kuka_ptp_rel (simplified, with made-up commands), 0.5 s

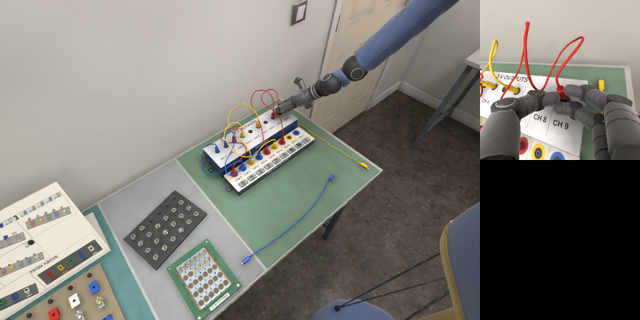R joints 44 97 -101 104 12 -15 -151, 532 -815 104, 71 -14 -69, -46 -84 -30, 0, tips 0 -12 160, 15 16 163, -15 0 157. Torso joints 888. Base. Camera 494 119 921, 15 -60 -79, -98 -20 -4

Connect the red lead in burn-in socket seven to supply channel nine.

PTP_REL {A1 -0.17, A2 -0.21, A3 -0.14, A4 -0.14, A5 0.32, A6 -0.06, A7 -0.03}
